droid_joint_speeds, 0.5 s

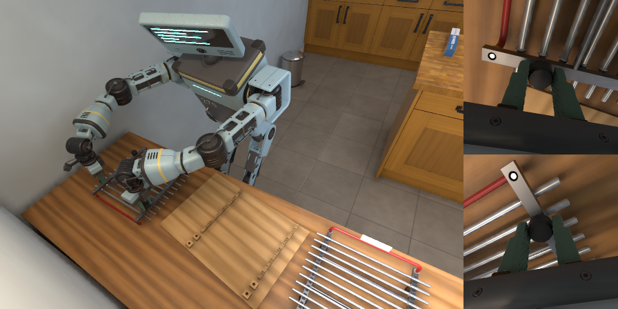R joints 114 22 -106 49 -80 78 34, 660 -239 880, 0 0 -100, -13 -99 0, 27. L joints 107 3 -91 49 86 -84 -34, 622 38 879, 0 0 -100, -99 -16 0, 27. Torso joints 427. Base. Camera 811 745 1754, -50 -49 -71, -64 77 -8

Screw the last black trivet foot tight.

[0.00, 0.01, 0.01, 0.02, -0.01, 0.01, 0.12, 1.00, -0.02, 0.01, 0.05, 0.01, -0.04, -0.02, -0.11, 1.00, 0.000, 0.000, 0.000, 0.000]
